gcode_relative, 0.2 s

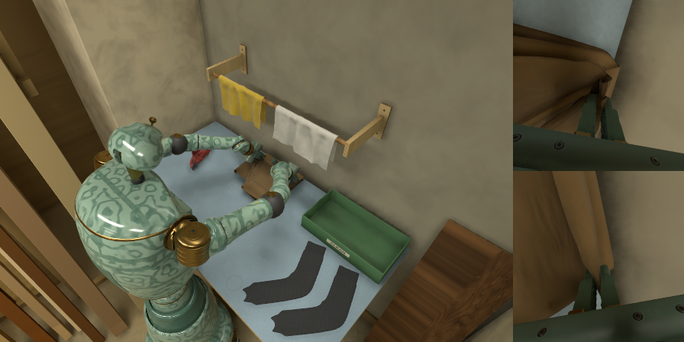R 729 -113 62, 66 10 -75, 75 -3 66, 8. L 737 105 61, 65 -16 -74, 75 -4 66, 9. Base. Camera -155 -716 1158, 51 50 -70, 68 -73 -2

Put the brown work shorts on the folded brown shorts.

T1 G91 G1 X4.4 Y-0.6 Z-0.5 A0.0 B-0.5 C0.0 S7.3
T2 G91 G1 X4.8 Y0.1 Z-0.6 A0.1 B-0.5 C0.0 S5.7
